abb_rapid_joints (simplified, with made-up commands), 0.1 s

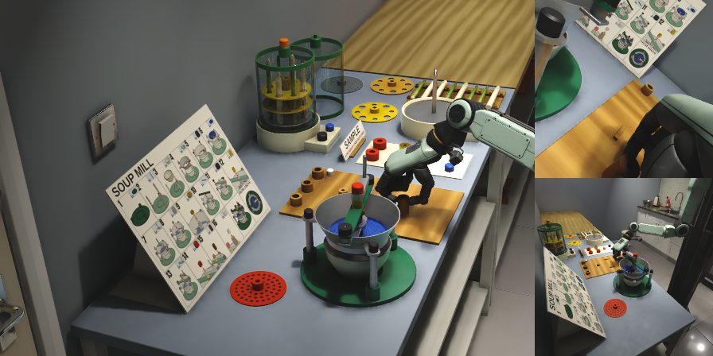R joints 25 -1 96 27 -65 -45, 539 -105 39, 4 1 -100, 96 26 4, 10, tips 23 35 129, 24 75 131, 8 52 82, -13 49 73. Torso joints 826. Base. Camera -66 1457 1059, 46 -74 -49, -87 -50 -6
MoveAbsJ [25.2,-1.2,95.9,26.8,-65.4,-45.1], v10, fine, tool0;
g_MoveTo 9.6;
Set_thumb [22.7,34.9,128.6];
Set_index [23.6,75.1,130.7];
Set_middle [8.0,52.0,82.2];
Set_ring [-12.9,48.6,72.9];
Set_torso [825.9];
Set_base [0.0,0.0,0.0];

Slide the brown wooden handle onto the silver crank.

MoveAbsJ [24.5,-1.3,100.9,25.6,-69.5,-42.2], v200, fine, tool0;
g_MoveTo 0.0;
Set_thumb [22.8,39.0,126.8];
Set_index [24.7,68.0,128.2];
Set_middle [8.0,52.2,79.4];
Set_ring [-13.0,49.1,70.6];
Set_base [-0.1,0.0,0.0];
